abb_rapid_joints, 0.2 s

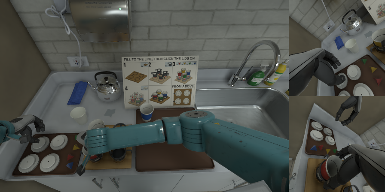R joints 52 -2 -91 81 20 -62 54, 381 149 96, 3 -1 -100, 77 64 1, 85, tips 15 -3 124, 24 97 126, 6 97 125. L joints 8 42 -10 112 31 -72 23, 447 338 163, 0 0 -100, -100 0 0, 32, tips 15 -23 124, 23 -70 125, 6 -70 125. Torso joints 519. Base. Head -12 47. Camera 97 -17 676, 67 -14 -73, -21 -98 0
T_ROB_R: MoveAbsJ [52.0,-2.2,-90.6,81.3,20.2,-61.7,54.1], vmax, fine, tool0;
T_ROB_R: g_MoveTo 85.2;
T_ROB_R: Set_thumb [14.7,-3.5,124.4];
T_ROB_R: Set_index [24.2,96.7,125.8];
T_ROB_R: Set_middle [6.2,96.6,125.4];
T_ROB_L: MoveAbsJ [8.4,42.3,-9.9,111.9,31.1,-72.1,22.8], vmax, fine, tool0;
T_ROB_L: g_MoveTo 32.1;
T_ROB_L: Set_thumb [15.2,-23.1,124.2];
T_ROB_L: Set_index [23.5,-70.4,125.2];
T_ROB_L: Set_middle [6.4,-70.2,124.8];
Set_torso [519.2];
Set_base [0.0,0.0,0.0];
Set_head [-12.0,47.0];

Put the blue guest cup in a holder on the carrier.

T_ROB_R: MoveAbsJ [52.2,-2.0,-90.5,81.8,20.4,-62.0,54.0], vmax, fine, tool0;
T_ROB_R: g_MoveTo 87.9;
T_ROB_R: Set_thumb [14.8,-4.3,124.4];
T_ROB_R: Set_index [24.2,97.2,125.8];
T_ROB_R: Set_middle [6.2,97.4,125.2];
T_ROB_L: g_MoveTo 31.9;
T_ROB_L: Set_thumb [15.2,-23.0,124.2];
T_ROB_L: Set_index [23.5,-70.5,125.1];
T_ROB_L: Set_middle [6.4,-70.3,124.8];
Set_base [-0.2,0.2,0.0];
Set_head [-12.0,46.9];
